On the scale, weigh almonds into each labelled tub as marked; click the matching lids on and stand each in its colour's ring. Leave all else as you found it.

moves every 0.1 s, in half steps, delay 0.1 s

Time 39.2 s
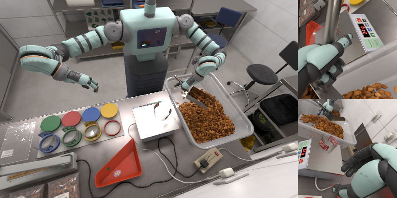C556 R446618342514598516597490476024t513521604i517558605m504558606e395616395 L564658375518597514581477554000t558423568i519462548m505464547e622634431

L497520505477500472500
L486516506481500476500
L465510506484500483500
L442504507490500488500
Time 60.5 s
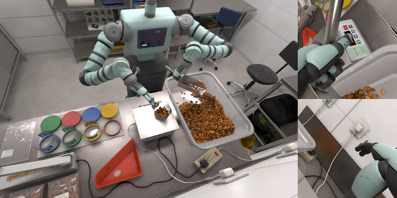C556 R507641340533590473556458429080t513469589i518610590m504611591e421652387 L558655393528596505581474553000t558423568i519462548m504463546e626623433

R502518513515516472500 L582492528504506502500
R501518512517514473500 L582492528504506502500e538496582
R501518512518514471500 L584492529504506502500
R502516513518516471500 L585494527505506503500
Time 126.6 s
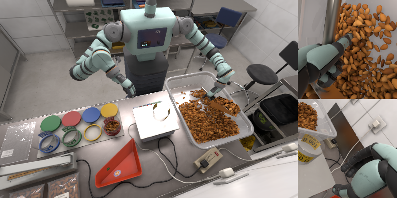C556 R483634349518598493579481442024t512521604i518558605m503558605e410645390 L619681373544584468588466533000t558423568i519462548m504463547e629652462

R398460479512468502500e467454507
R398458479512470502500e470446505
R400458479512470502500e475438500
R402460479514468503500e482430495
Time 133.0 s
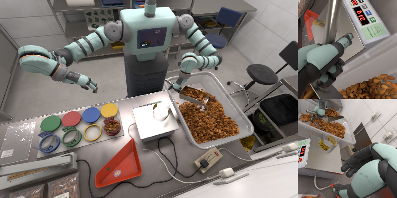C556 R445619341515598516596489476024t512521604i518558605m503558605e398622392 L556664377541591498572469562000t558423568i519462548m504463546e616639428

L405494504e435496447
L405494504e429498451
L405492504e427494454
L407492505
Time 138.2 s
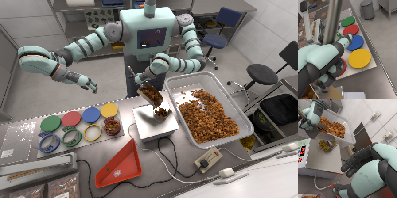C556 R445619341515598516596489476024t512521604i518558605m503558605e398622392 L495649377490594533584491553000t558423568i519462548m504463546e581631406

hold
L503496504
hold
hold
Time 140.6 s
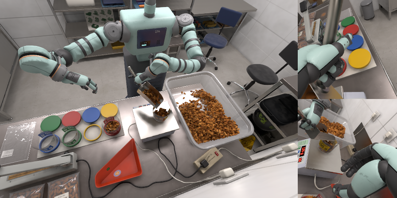C556 R445619341515598516596489476024t512521604i518558605m503558605e398622392 L495649377490594533584491553000t558423568i519462548m504463546e581631406

hold
hold
hold
hold
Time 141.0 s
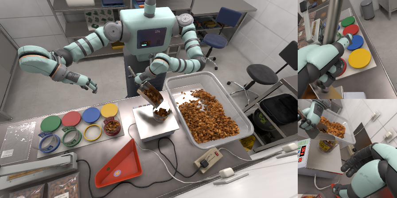C556 R445619341515598516596489476024t512521604i518558605m503558605e398622392 L495649377490594533584491553000t558423568i519462548m504463546e581631406

L535496478
L555496461
L514496494m500498498
L462496534
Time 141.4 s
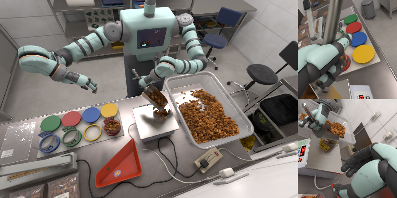C556 R445619341515598516596489476024t512521604i518558605m503558605e398622392 L502649372490594533584491553000t558423568i519462548m504463546e584631407

L459494535
L483494516
L499496506
hold
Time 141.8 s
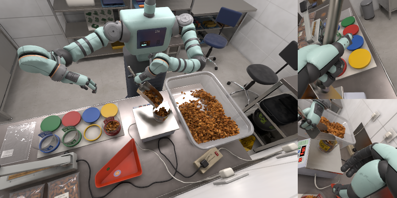C556 R445619341515598516596489476024t512521604i518558605m503558605e398622392 L495648377490594533584490553000t558423568i519462548m504463545e581630406

hold
hold
hold
hold
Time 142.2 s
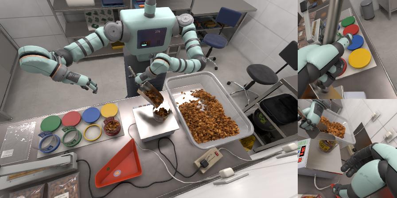C556 R445619341515598516596489476024t512521604i518558605m503558605e398622392 L495649377490594533584491553000t558423568i519462548m504463545e581631406

L532496478e509508505
L555496461e520508506
L514496494e502502501
L469496529e481502497
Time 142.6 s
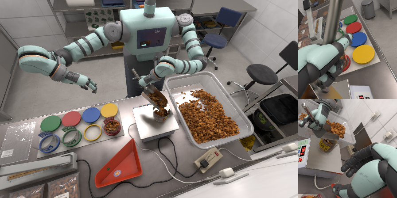C556 R445619341515598516596489476024t512521604i518558605m503558605e398622392 L501649373490594533584491553000t558423568i519462548m504463545e584632407

L493496510e494498499
L532496478e516498504
L508496498e503498499
L465498531
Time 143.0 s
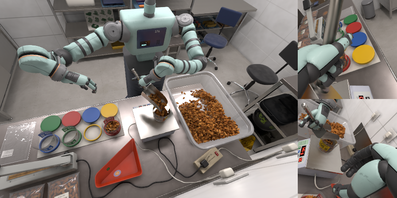C556 R445619341515598516596489476024t512521604i518558605m503558605e398622392 L501648373490594533584491553000t558423568i519462548m504463545e584632407

L464496533
L484494517
hold
hold
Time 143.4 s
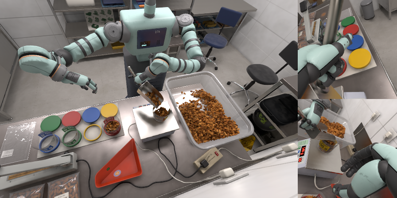C556 R445619341515598516596489476024t512521604i518558605m503558605e398622392 L495649377490594533584490553000t558423568i519462548m504463545e581631406

hold
hold
hold
hold
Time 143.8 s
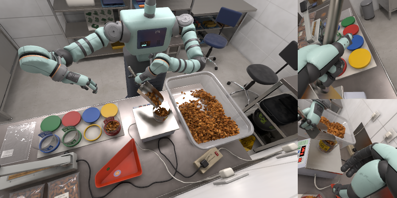C556 R445619341515598516596489476024t512521604i518558605m503558605e398622392 L495649377490594533584491553000t558423568i519462548m504463545e581631406

L532496478
L555496461
L514496494
L463498535
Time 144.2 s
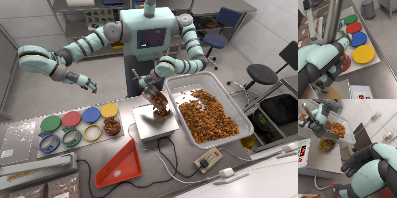C556 R445619341515598516596489476024t512521604i518558605m503558605e398622392 L501649372490594533584491553000t558423568i519462548m504463545e584631407

L461496536
hold
L497496505
hold
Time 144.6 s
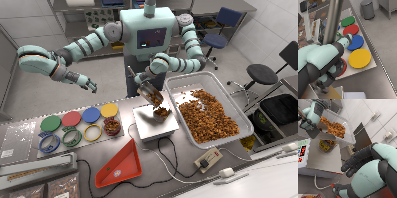C556 R445619341515598516596489476024t512521604i518558605m503558605e398622392 L495648378490594533584490553000t558423568i519462548m504463545e581631406

hold
hold
hold
hold
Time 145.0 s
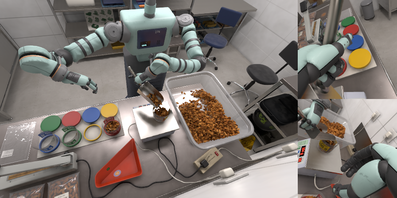C556 R445619341515598516596489476024t512521604i518558605m503558605e398622392 L495649377490594533584491553000t558423568i519462548m504463545e581631406

L531500480496500498500
L553504465496500495500
L514502494
L464498533e475504496
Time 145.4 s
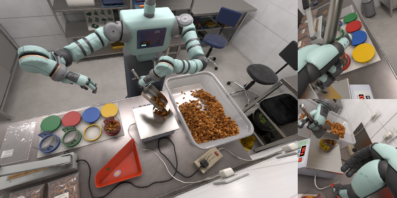C556 R445619341515598516596489476024t512521604i518558605m503558605e398622392 L501650373492595531584490553000t558423568i519462548m504463545e584631407

L462496534
L483496516
hold
hold
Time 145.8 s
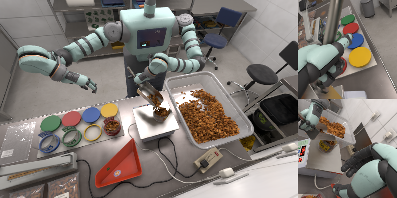C556 R445619341515598516596489476024t512521604i518558605m503558605e398622392 L495650378492595531584490553000t558423568i519462548m504463545e581631406

hold
hold
hold
L497510505490500488500
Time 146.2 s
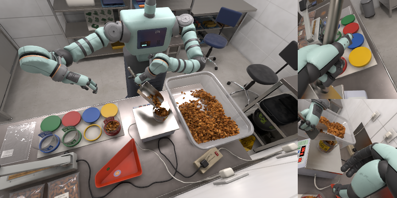C556 R445619341515598516596489476024t512521604i518558605m503558605e398622392 L495650377492595531584490553000t558423568i519462548m504463545e581631406

L497524505479500475500
L499528506477500472500
L499528506478500470500
L499530506478500470500
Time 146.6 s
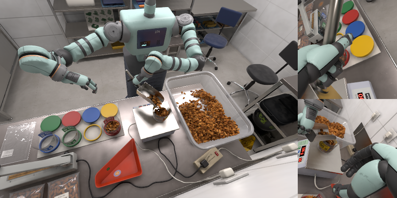C556 R445619341515598516596489476024t512521604i518558605m503558605e398622392 L495655378506598521582484555000t558423568i519462548m504463545e579629405

L502528505477500472500
L518518509480502478500
L536508517487504486500
L558498522495506493500e547504509
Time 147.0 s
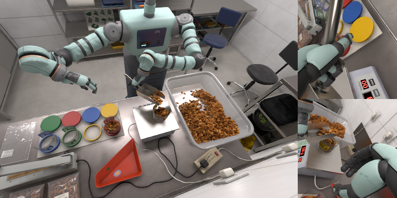C556 R445619341515598516596489476024t512521604i518558605m503558605e398622392 L498661378527596504578476557000t558423568i519462548m504463545e576625404

L572490527499506497500e562506515
L576488527500506500500
L576488527501506498500
L575488529501508498500
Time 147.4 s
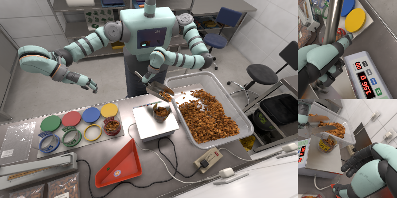C556 R445619341515598516596489476024t512521604i518558605m503558605e398622392 L513660383528596501581476554000t558423568i519462548m504463545e589625407

L574488528501508498500
L574486528501506498500e567504536
L576486527501506498500
L578488528500506500500
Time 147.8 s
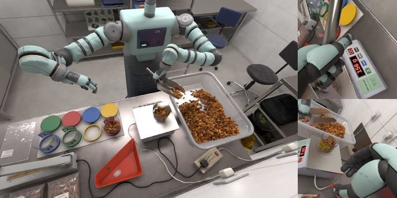C556 R445619341515598516596489476024t512521604i518558605m503558605e398622392 L529658389529596499583476550000t558423568i519462548m504463545e605625414

L576488527502506501500
L576488527503508499500
L575488529504508502500e558502561
L574488531507506504500e557504567
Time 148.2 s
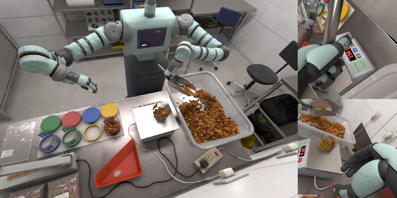C556 R445619341515598516596489476024t512521604i518558605m503558605e398622392 L544657394528596498586476546000t558423568i519462548m504463545e620625426

L575488533511504506500
L574486535513504509500
L572488536516504513500
L572488536519504515500
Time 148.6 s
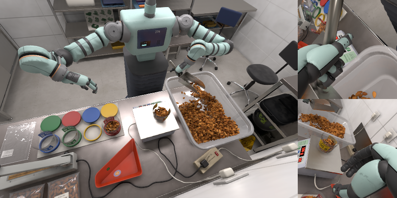C556 R445619341515598516596489476024t512521604i518558605m503558605e398622392 L561655402522597505589478540000t558423568i519462548m504463545e632625442

L573488537519504515500
L572488539520504518500e525490577
L571488538520504518500
L572488536519504515500
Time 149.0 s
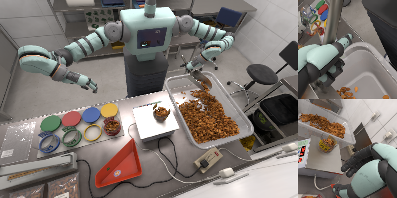C556 R445619341515598516596489476024t512521604i518558605m503558605e398622392 L576653410510598519593484534000t558423568i519462548m504463545e639622460

L568488534519504515500
L542492523
L513494509505502503500
hold
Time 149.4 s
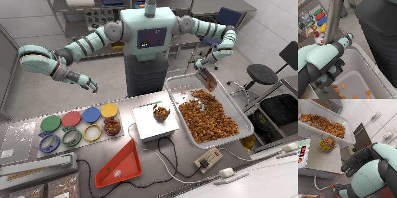C556 R445618341515598516596489476024t512521604i518558605m503558605e398622392 L587652416503596529595489530000t558423568i519462548m504463545e642618472

L498496499500500500500
hold
hold
L510544503509504505500
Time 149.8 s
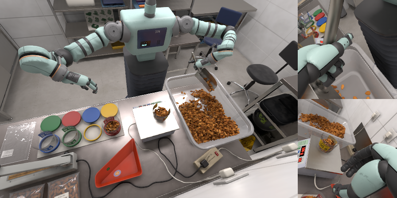C556 R445619341515598516596489476024t512521604i518558605m503558605e398622392 L587652416502596529595488530000t558423568i519462548m504463545e642618471

L520590501517510511500
L522606501518512514500
L522602498517512511500
L518590496513510509500
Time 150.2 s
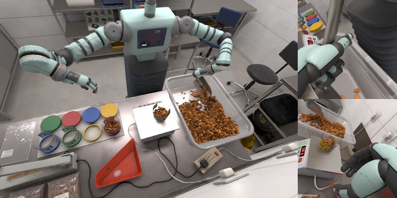C556 R445619341515598516596489476024t512521604i518558605m503558605e398622392 L591671416497591541597494522000t558423568i519462548m504463545e640628470

L514576494509506505500
L513560489
L514548482
L520540467488500493500
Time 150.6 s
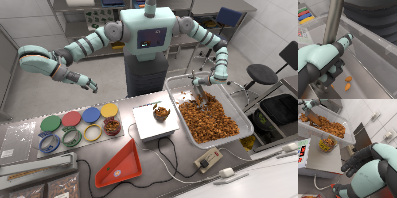C556 R445618341515598516596489476024t512521604i518558605m503558605e398622392 L594687414495588547598496518000t558423568i519462548m504463545e637638465

L527536453479500489500e483532482
L533532447478500486500
L535528444478500486500
L537526440477500488500
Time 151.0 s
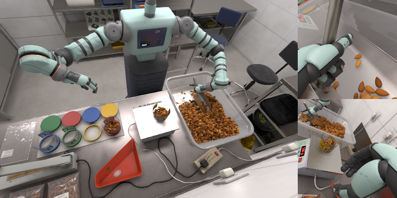C556 R445618341515598516596489476024t512521604i518558605m503558605e398622392 L600695405501593537598492518000t558423568i519462548m504463545e633645461

L537524440479500489500
L537522438482500488500
L538520437485500490500
L539512435489500492500
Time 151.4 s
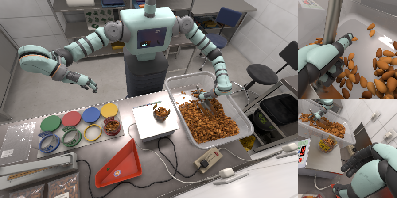C556 R445618341515598516596489476024t512521604i518558605m503558605e398622392 L609702389509597523597486520000t558423568i519462548m505463546e629648454

L539506435491500495500
L538500437491500495500
L533496443490500493500
L523492460482500488500
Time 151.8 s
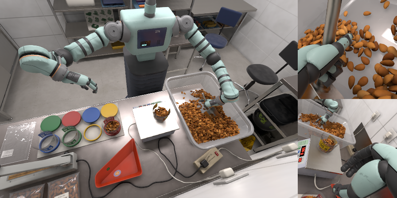C556 R445619341515598516596489476024t512521604i518558605m503558605e398622392 L618704375512598518597484521000t558423568i519462548m505463546e622647441

L515490476473500483500
L510488485465500481500
L507482488463500480500
L505464496465500481500
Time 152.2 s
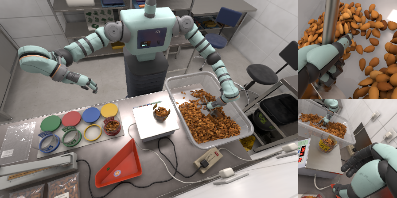C556 R445618341515598516596489476024t512521604i518558605m503558605e398622392 L621704369524597500594477524000t558423568i519462548m505463547e623648442

L497444505468500483500
L493426512470500484500
L491416518470500484500
L491420518470500484500
